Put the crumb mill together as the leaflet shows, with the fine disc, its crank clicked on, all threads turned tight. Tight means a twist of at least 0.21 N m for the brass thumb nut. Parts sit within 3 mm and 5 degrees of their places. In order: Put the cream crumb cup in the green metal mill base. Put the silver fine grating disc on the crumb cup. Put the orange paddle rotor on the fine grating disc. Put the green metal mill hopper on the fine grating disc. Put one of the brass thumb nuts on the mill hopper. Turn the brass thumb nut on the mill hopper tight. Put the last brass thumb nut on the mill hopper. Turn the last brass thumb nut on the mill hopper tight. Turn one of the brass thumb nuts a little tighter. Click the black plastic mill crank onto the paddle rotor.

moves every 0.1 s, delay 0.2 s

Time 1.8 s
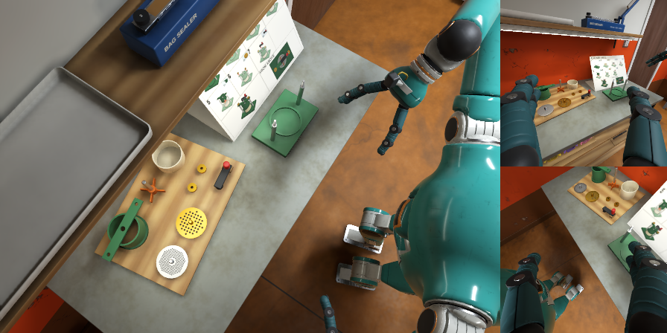C572 R564685337443574463455510589126t500425646i512574647m488574647e644667411 L519678233453507588588499548126t500575645i512426647m488426647e566744163

hold
R500501500 L500501500
Re501497501 Le503501502
R499501500e503493501 L499501500e505500503
R499501500e505489501 L499501500e508499505
Re506487501 Le510500506
R500501501e507483500 L500502500e512498507
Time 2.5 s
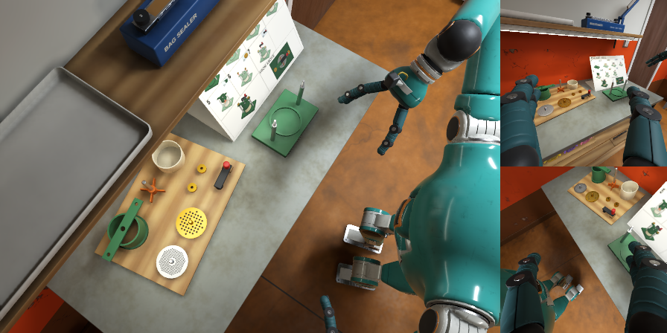C572 R564685337443573463455510589126t500425646i512574647m488574647e644666411 L519678233453507588588499548126t500575645i512426647m488426647e567744164

Re509480499 Le514498509
Re510477498 Le515497509
Re510475496 Le515495509
Re510474495 Le514495509
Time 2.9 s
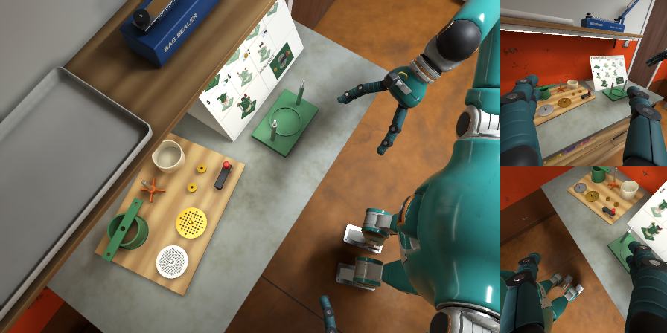C572 R564685337443573463455510589126t500425646i512574647m488574647e647659411 L519679233453507588588499547126t500575645i512426647m488426647e572743167

Re509475494 Le513494508
R500499501e508477494 L500500500e511494507
Re506482494 L500499500e507495505
R500499500 L500499500e504497503
